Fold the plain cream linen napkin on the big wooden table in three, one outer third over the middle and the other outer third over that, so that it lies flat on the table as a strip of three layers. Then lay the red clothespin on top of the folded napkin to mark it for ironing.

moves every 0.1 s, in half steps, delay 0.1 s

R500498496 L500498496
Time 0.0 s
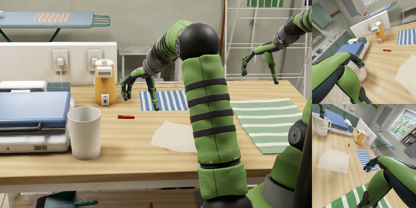C526 R606657650500600500423500564118t515472641i523610644m506610644e649565551 L491665604500600500577500436118t515527641i523390644m506390644e526576497

Ri499500500m500498500
Ri497500500m499475497
Ri495500500m498442479
Ri494500500m500432451
Ri495500500m502453449
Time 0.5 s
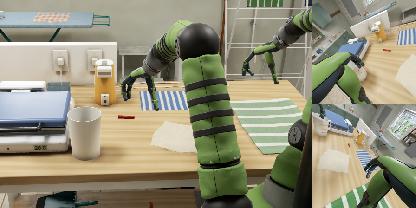C526 R606657650500600500423500564094t515472641i518610644m504552621e649565551 L491665604500600500577500436118t515527641i523390644m506390644e526576497

Rm502481462
hold
Rm500499492
hold
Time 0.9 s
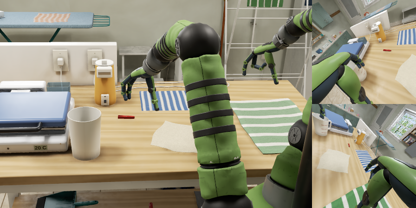C526 R606657650500600500423500564085t515472641i515610644m506534582e649565551 L491665604500600500577500436118t515527641i523390644m506390644e526576497

R500492498 L500492498
R500478498e500482502 L500480498e500482502
R500460498e500464500 L500462498e500464502
R500444496e500450500 L500444496e500448500
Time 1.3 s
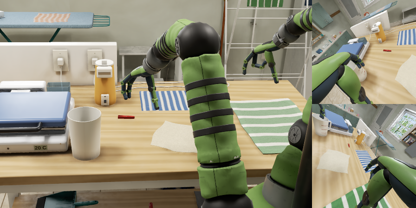C526 R606652650500600500423500564085t515472641i515610644m506534581e649562550 L491661604500600500577500436118t515527641i523390644m506390644e526573497

R500438496e500448498 L500438496e500448498
R500440496e500450498 L500440496e500448498
R500444496e500450500 L500446498e500450500
R500448496e500450502 L500448496e500450500
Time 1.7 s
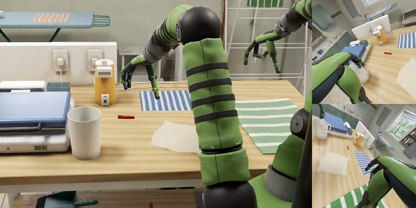C526 R606642650500600500423500564085t515472641i515610644m506534581e649553550 L491651604500600500577500436118t515527641i523390644m506390644e526564497

R500454496e500450504 L500454496e500452502
R500468496e499456506 L500468496e502460504
hold
hold
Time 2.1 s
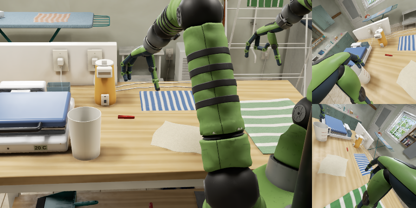C526 R606637650500600500423500564085t515472641i515610644m506534581e649545551 L491646604500600500577500436118t515527641i523390644m506390644e526556497

R500498498
hold
hold
hold
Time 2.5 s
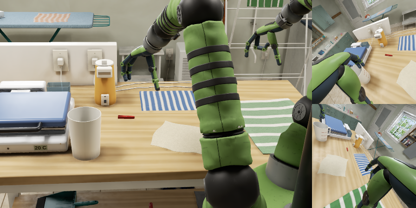C526 R606637650500600500423500564085t515472641i515610644m506534581e649545551 L491646604500600500577500436118t515527641i523390644m506390644e526556497

R481514506496498503500t500505502i500494500
R458532517489494505500t500511502i500489500
R434552528483492508500t500512502i500488500
R421564535481490510500t500509503i500488500
R415570538480488512500t500509501i500488500
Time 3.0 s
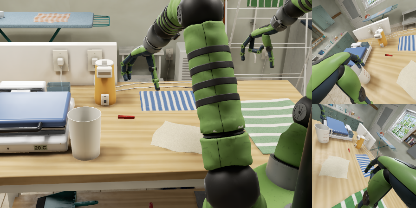C526 R598644653497600492421502561067t515484643i515598644m506534581e643547564 L491646604500600500577500436118t515527641i523390644m506390644e526556497

R413572538480488512500t500509500i500488500
R413572540478488512500t500505498i500488500
R413572540478490512500t500503499i500488500
R413572540478488514500t500501497i500488500
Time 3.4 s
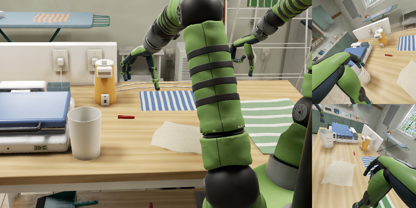C526 R582657660491597479416505555055t515489646i515583644m506534581e632554586 L491646604500600500577500436118t515527641i523390644m506390644e526556497

R413572540478490514500t500507499i500488500
R413574540478488514500t500509501i500488500
R413574540478490512500t500511502i500488500
R413574540480488512500t500512502i500495500
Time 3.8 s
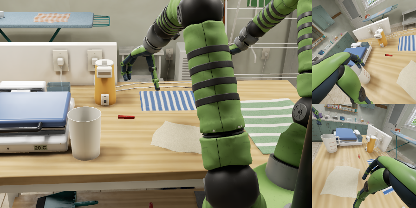C526 R566670667486592464412505548038t515497644i515568644m506534581e620567605 L491646604500600500577500436118t515527641i523390644m506390644e526556497

R411572538480488512500t500512502i500495500
R413574540478490514500t500512501i500497500
R413574540478490513500t499512501
R413576540478490512500t499511500
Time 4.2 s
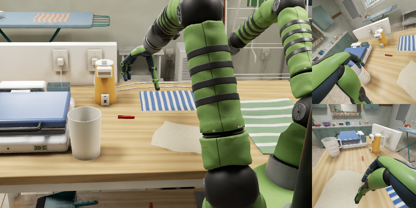C526 R550684674483585451409505541022t516510646i515561644m506535581e609587621 L491646604500600500577500436118t515527641i523390644m506390644e526556497

R413572538480488512500t499501500i500497499
R417570536480490512500t499501500i500496499m500499497
R424564533482492512500t499504500i499500500m500499500
R434554528485494510500t499505500
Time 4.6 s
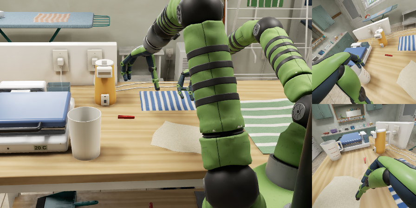C526 R534697681481577438406503533017t516514647i516558643m506535580e599615631 L491646604500600500577500436118t515527641i523390644m506390644e526556497

R447542524487494507500t499505500
R466526514491496505500t499501500
R483512504t499504500i501496499m501498499
Ri501500500m500498500
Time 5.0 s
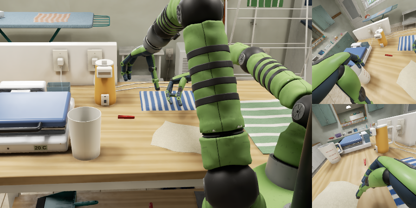C526 R525704685481571432404502529015t516517647i515560644m506535580e593638633 L491646604500600500577500436118t515527641i523390644m506390644e526556497

Rt499503500i501498499
Rt499500500i500502501m500499501
Rt499501500i499500500
Rt499504500i500498499m501499498
R501496494i500497499m500500496
R501494492
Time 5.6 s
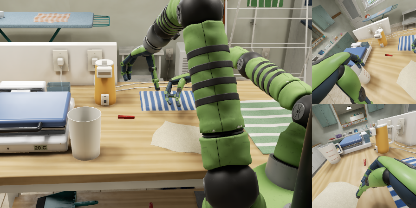C526 R525704685480570432405502530011t516520647i516558643m506535580e593638633 L491646604500600500577500436118t515527641i523390644m506390644e526556497

Rt499501499i500503501m500499502
Rm500499502
hold
Rm500499502
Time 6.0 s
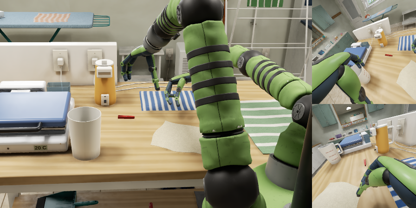C526 R525704684480571432405502530009t517523647i516560644m506535581e593637633 L491646604500600500577500436118t515527641i523390644m506390644e526556497

hold
R501498494
R498512482502506500500
R498526466502512502500
R496544451502518502500
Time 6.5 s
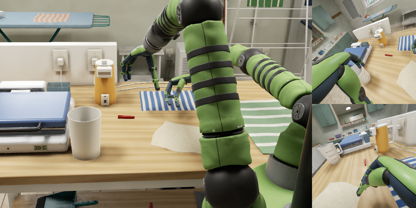C526 R525706682478571433405501533009t517524647i516560644m506534581e594631633 L491646604500600500577500436118t515527641i523390644m506390644e526556497

R497562445502520504500
R496572451502518502500
R498566469t499498499
R498548486
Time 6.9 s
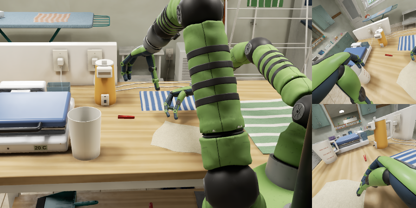C526 R524718674470571436409499542009t517524647i516560644m506534581e598625633 L491646604500600500577500436118t515527641i523390644m506390644e526556497

R500524496
hold
R502498498
Rt497497499
Rt497496499
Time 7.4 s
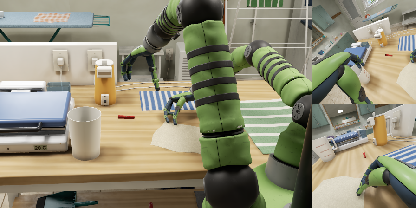C526 R524721674470571436410500543009t517523647i516560644m506534581e598627633 L491646604500600500577500436118t515527641i523390644m506390644e526556497

Rt496496499
Rt496496500m501499500
R500500496t496496500
R500502496t496496500
R500504496t495497500
hold
Rt495498499
Rt494498499
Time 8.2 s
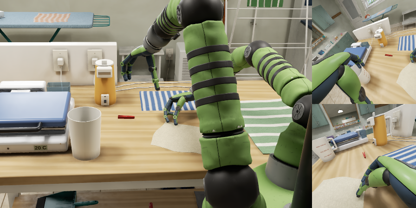C526 R523721674470571436410500543011t516521647i516560644m507533581e598628633 L491646604500600500577500436118t515527641i523390644m506390644e526556497

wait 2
R502504496500500498500
R500504496499500494500t493499499
R500504496497500494500
hold
Rt493499499i499500500
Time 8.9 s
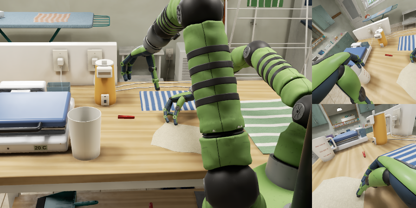C526 R523721674472570435410503543011t516521647i516560644m506533581e597628633 L491646604500600500577500436118t515527641i523390644m506390644e526556497

R502502496500500498500
Rt493499499
R502504496
hold
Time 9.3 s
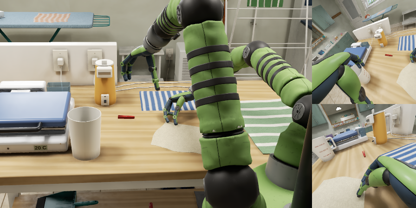C526 R523721674472570435410504543010t515522647i515561644m506533581e597628633 L491646604500600500577500436118t515527641i523390644m506390644e526556497

hold
Rt498505499i500495500
Rt499505500
R505504495500500498500t500505500
R505504493498500496500t499505500i500495500
R507504493
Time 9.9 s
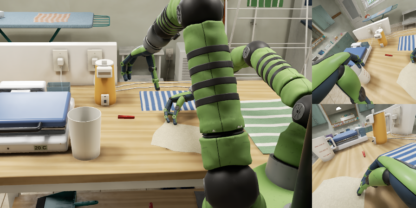C526 R524721674472570435410504543005t516526647i516557644m507534581e597627633 L491646604500600500577500436118t515527641i523390644m506390644e526556497

R505504493499498494500i500495500
R505504493499498494500t499504499i500495500
R505504493
R507504493t498504499i499495500m500499500
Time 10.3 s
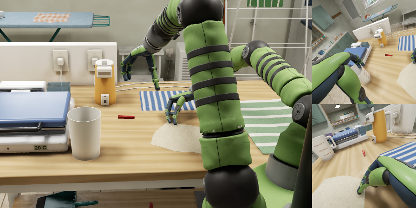C526 R524721674474571434410507542000t517530646i516551644m507534581e596627633 L491646604500600500577500436118t515527641i523390644m506390644e526556497

Rt498505499i499496500
R507504495t498505499i499496500
R505504495500500498500t499505499i500495500
Rt499505499i500495500
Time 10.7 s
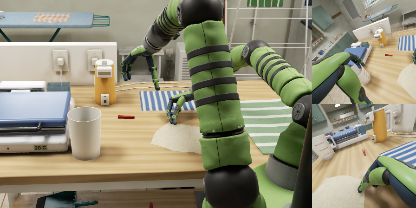C526 R525721674475570434410507542000t516534646i515547644m507534581e596627633 L491646604500600500577500436118t515527641i523390644m506390644e526556497

Rt499505499i500494499
Ri500494499
hold
Rt498497500i500505498
R503504494t498491501i500512498
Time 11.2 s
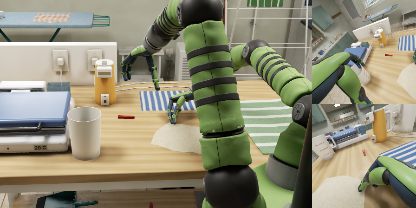C526 R525721674475571434410507542000t516534646i515547645m507534581e596626633 L491646604500600500577500436118t515527641i523390644m506390644e526556497

R503502494t498486501i500520498
Rt498483501i501523499
Rt498484499i501519499
Rt498487499i501513500
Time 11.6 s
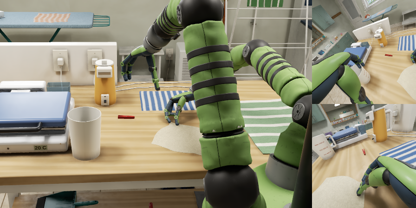C526 R525721674475571434410508542016t516520647i516569641m507532582e596626633 L491646604500600500577500436118t515527641i523390644m506390644e526556497

R498498498t497491499i500507501
Ri499503502
R496498498t498499500i499501503
R496500498t499502500i499499502
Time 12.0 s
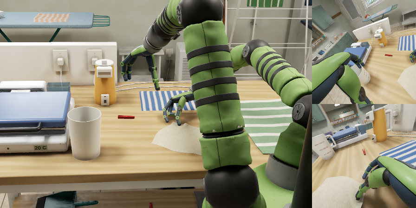C526 R525721674475571434410508542021t516515647i516571643m506532582e596626633 L491646604500600500577500436118t515527641i523390644m506390644e526556497

R496500498i499498502
Ri499498502
R497500496i498497502
Ri498497501
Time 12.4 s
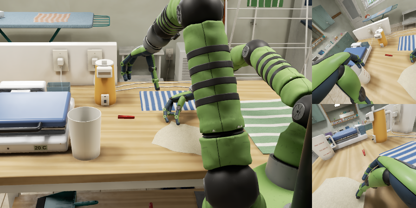C526 R525721674475571434410507542017t517518647i515568645m506532582e596626633 L491646604500600500577500436118t515527641i523390644m506390644e526556497

hold
R501504494i499498500
Rt499499499i500497500m500501500
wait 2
Ri500498499
R505494495500502500500
